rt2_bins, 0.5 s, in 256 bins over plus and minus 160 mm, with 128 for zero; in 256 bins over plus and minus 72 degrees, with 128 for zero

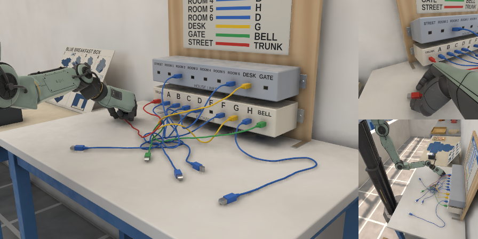R 695 10 17, 56 33 -76, 49 -87 -2, 16, tips 20 32 148, 21 80 150, 8 53 89, -13 49 80. Base. Camera -422 -690 366, 88 38 -27, 39 -92 -2

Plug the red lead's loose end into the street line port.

0 128 129 127 128 128 128 255 129 141 125 130 115 125 128 128 124 128 128 124 128 128 128
